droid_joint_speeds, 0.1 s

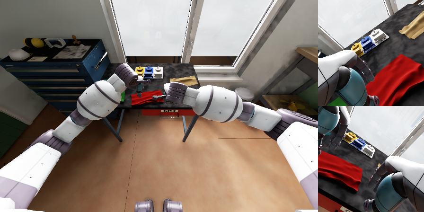R joints 78 40 -73 121 19 -85 75, 675 -57 886, 15 0 -99, 99 0 15, 30, tips 21 33 153, 30 83 154, 6 83 155. L joints 62 34 -42 111 25 -88 46, 735 132 889, 0 1 -100, -100 0 0, 40, tips 21 -28 153, 30 -88 155, 6 -88 155. Torso joints 465. Base. Head 0 52. Camera 199 0 1418, 62 0 -79, 0 -100 0

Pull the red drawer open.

[-0.23, 0.11, -0.16, 0.39, -0.63, -0.15, 0.22, 0.78, 0.000, 0.000, 0.000, 0.000, 0.000, 0.000, 0.000, 0.000, 0.000, -0.03, 0.00, -0.01, -0.01, -0.01, 0.02, 0.00, 0.67, 0.000, 0.000, 0.000, 0.000, 0.000, 0.000, 0.000, 0.000, 0.000, 0.010, 0.000, 0.000, 0.00, 0.00, 0.00]
